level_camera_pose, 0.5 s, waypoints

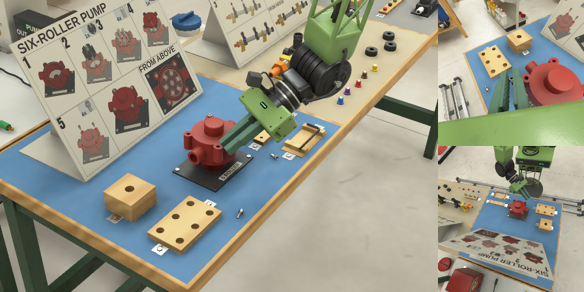R 12 696 942, -76 53 -37, -51 -15 84, 9. Camera 795, 1 59 81, 100 -1 0
R503674486424553463449485584009

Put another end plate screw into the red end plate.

R499670492406520472471499596007
